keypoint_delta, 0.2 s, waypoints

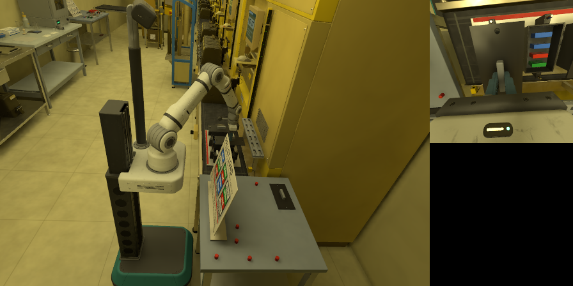R 200 912 1414, 0 100 -1, -7 1 100, 13. Base. Camera 1048, 6 56 83, 99 -10 0

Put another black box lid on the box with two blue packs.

R486497553498500515500499489 B500500500
